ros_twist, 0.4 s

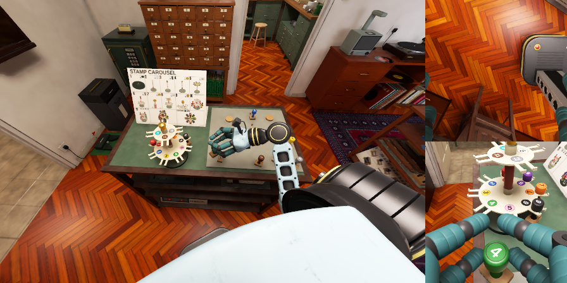R 402 -175 199, 53 73 -43, 81 -58 0, 6, tips 19 -13 129, 19 9 128, -19 18 131, -19 -18 131. L 292 450 398, 0 0 -100, 0 -100 0, 112, tips 19 66 131, 19 -66 131, -19 -66 131, -19 66 131. Base. Head -26 52. Camera 119 -32 622, 55 -27 -79, -44 -90 0

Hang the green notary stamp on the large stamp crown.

right_twist: {linear: {x: 0.019, y: 0.231, z: -0.135}, angular: {x: 0.00, y: 0.00, z: -0.04}}
right_gripper: {position: 0.006}
right_thumb: {thumb_x: 0.000, thumb_y: 0.000, thumb_z: 0.000}
right_index: {index_x: 0.000, index_y: 0.000, index_z: 0.000}
right_middle: {middle_x: 0.000, middle_y: 0.000, middle_z: 0.000}
right_ring: {ring_x: 0.000, ring_y: 0.000, ring_z: 0.000}
left_twist: {linear: {x: 0.000, y: 0.001, z: 0.000}, angular: {x: 0.00, y: 0.00, z: 0.00}}
left_gripper: {position: 0.112}
left_thumb: {thumb_x: 0.000, thumb_y: 0.000, thumb_z: 0.000}
left_index: {index_x: 0.000, index_y: 0.000, index_z: 0.000}
left_middle: {middle_x: 0.000, middle_y: 0.000, middle_z: 0.000}
left_ring: {ring_x: 0.000, ring_y: 0.000, ring_z: 0.000}
cmd_vel: {linear: {x: 0.000, y: 0.000}, angular: {z: 0.000}}
head: {pan: 0.00, tilt: 0.00}
